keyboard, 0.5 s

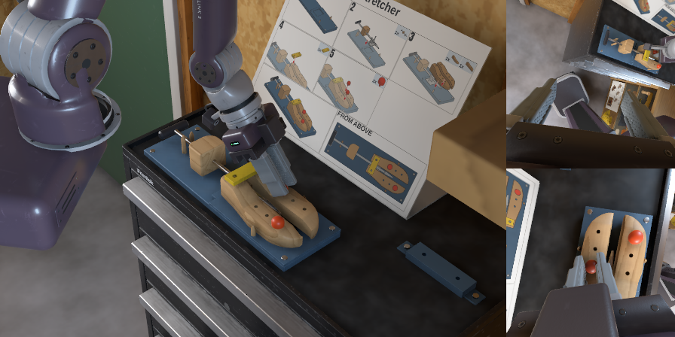R 35 853 1002, 45 86 -26, -50 0 -86, 18. L -390 594 1164, 43 90 3, 67 -30 -67, 94. Base. Camera 917, -1 63 77, 100 1 0

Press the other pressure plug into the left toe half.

R> f5 x18
